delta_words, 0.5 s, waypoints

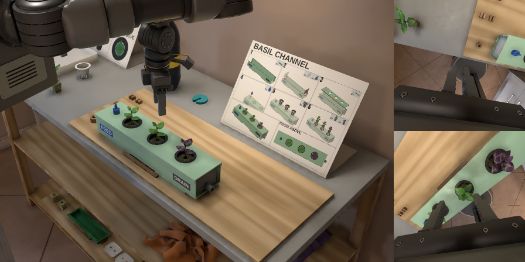R -104 680 1098, 0 100 1, 26 1 -97, 58. L -435 628 1338, 0 100 0, 71 0 -70, 13. Base. Camera 1682, 0 57 82, 100 0 0

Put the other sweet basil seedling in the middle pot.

R right 34 up 23 away 61 tipnear 1 L away 1 B500500500
